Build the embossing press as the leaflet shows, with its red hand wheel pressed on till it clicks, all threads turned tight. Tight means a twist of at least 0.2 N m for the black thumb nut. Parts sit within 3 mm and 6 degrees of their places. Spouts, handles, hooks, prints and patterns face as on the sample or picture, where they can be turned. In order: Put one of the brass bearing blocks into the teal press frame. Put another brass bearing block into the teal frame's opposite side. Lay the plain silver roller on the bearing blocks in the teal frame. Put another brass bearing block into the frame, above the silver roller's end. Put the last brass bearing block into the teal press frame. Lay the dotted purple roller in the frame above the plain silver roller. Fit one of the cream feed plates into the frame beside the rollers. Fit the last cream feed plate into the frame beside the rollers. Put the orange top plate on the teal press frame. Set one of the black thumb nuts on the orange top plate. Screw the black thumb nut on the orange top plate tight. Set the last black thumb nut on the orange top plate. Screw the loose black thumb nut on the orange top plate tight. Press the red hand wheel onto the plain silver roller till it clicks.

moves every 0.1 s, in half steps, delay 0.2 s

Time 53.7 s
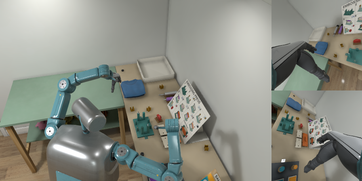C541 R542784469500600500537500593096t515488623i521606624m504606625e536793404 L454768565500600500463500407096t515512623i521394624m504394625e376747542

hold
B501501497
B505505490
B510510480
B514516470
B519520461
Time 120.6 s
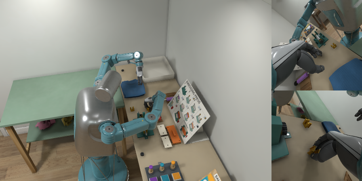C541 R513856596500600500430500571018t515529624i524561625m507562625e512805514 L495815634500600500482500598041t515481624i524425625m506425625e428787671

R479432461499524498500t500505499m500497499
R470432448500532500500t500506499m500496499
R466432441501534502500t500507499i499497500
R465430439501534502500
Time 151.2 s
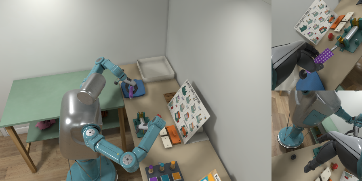C541 R501819494500600500427500568096t515488623i524606624m507606626e480792427 L479816601499600501400499502027t515474624i524432625m506432625e415786663

L542520400500488500500
L541520399500488500500
L539522400499486498500
L539522400499486498500e579490402
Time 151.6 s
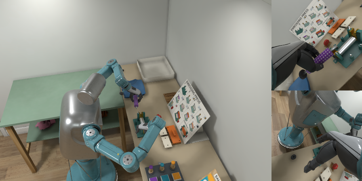C541 R501819494500600500427500568096t515488623i524606624m507606626e480792427 L488821579499600501400499493027t515474624i524432625m506432625e441783649

L540520401500488500500
L537520408502490499500
L529526431500492500500
L518530455499494498500
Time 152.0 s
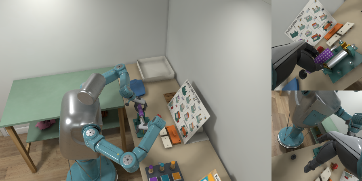C541 R501819493500600500427500568096t515488623i524606624m507606626e480792427 L497825558499600502401499483027t515474624i524432625m506432625e458781628

L508526480
L503520493
L500512500
L500506500
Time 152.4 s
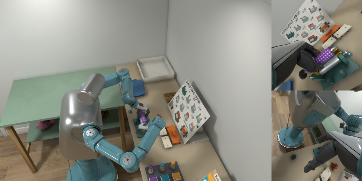C541 R501819494500600500427500568096t515488623i524606624m507606626e480792427 L500831550500600502402500479027t515474624i524433625m506432625e465784616

L500502500
hold
hold
L499506503
L499514503498500501500
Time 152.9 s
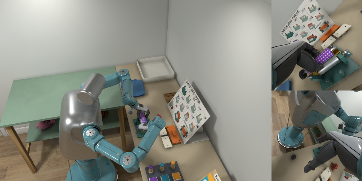C541 R501819494500600500427500568096t515488623i524606624m507606626e480792427 L500833550500600501402500479027t515474624i524433625m506432625e465785616

L499520503
L500522500
L500528500
L500532500e501514502
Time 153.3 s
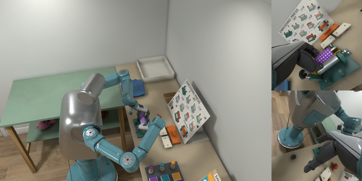C541 R501819494500600500427500568096t515488623i524606624m507606626e480792427 L500836550499600501402499479027t515474624i524433625m506432625e465787617

L500526500e501510502
L500516500e500506500
L500510500e500504500
L500506500e500502500
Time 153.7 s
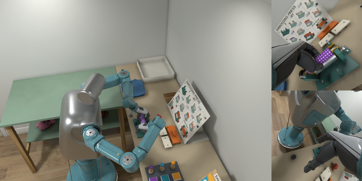C541 R501819494500600500427500568096t515488623i524606624m507606626e480792427 L500842550499600501402499479027t515474624i524432625m506432625e465790617

hold
hold
hold
R511506505500504500500 L500500500t501487497i499506499m500507498
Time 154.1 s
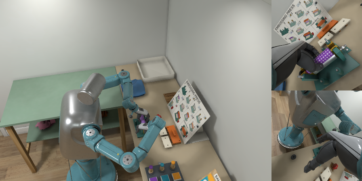C541 R501819494500600500427500568096t515488623i524606624m507606626e480792427 L500844550499600501402499479027t515474624i524433625m506432625e465791617

R524514511500510500500 Lt500499500i500501500m500501500
R545528518500520500500 Lt500501500i500499500m500499500
R563538526500528500500 L500498500t500501500i500498500m500498500
R579548532500534500500 L500488500t500501500i500498500m500498500
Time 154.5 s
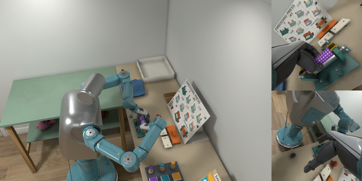C541 R504821495500600500430500572096t515488623i524606624m507606626e481793428 L500843550499600501402500479029t515476625i524432626m506432626e465791617

R586552536500536500500 L500472500t500502500i500497500m500497500
R591554536500538500500e526512543 L498448504t500504500i500496500m500496500
R592554537499540498500e524510547 L496432512
R592554537501540497500e524514551 L491436537500498500500t500502500
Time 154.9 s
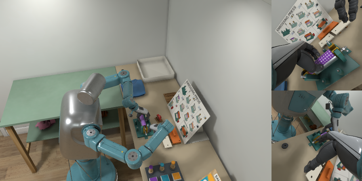C541 R521831502499600500450499587096t515488623i524606624m507606626e485797435 L500839550499600501402500479034t515478625i524429626m506429626e465789617

R584552536501536497500 L484452566500494500500
R563552526499526498500 L478478589500492500500
R540548517499516498500 L474498601500492500500e448504587
R517538508501508497500 L472506607500492500500e435504591
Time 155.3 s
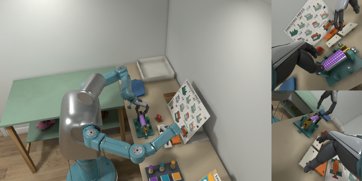C541 R539843509499600500475500597096t515488623i524606624m507606626e490799446 L498827560500600500403500477039t515480625i524426626m507426626e461783624

R507524503501504497500 L472508607500492500500
R502512499 L471506605500492500500
R500508500 L472508607501492502500
L472508607501490502500
